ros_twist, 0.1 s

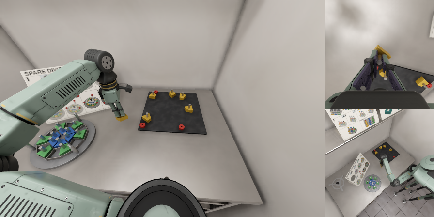R 624 201 129, 0 -1 -100, 98 20 0, 11. Base. Camera 239 -2 509, 73 -2 -68, -2 -100 0

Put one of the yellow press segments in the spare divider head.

twist: {linear: {x: -0.027, y: 0.226, z: -0.003}, angular: {x: 0.06, y: -0.01, z: -0.27}}
gripper: {position: 0.006}
cmd_vel: {linear: {x: 0.000, y: 0.000}, angular: {z: 0.00}}
